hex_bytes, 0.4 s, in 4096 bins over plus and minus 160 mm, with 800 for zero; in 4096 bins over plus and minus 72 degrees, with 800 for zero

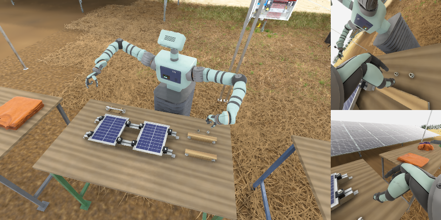R -541 771 1038, 22 71 -67, -95 0 -31, 35, tips 13 7 105, 13 71 105, 5 36 62. L 326 847 736, -4 100 4, 57 5 -82, 15, tips 12 -20 104, 13 -58 105, 5 -37 62. Base. Camera 966, 2 70 72, 100 -3 0

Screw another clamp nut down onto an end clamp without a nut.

8068108158008008009168008008008008008008008008007EC80B80A800800800D1780080080080080080080080080060483C7FF
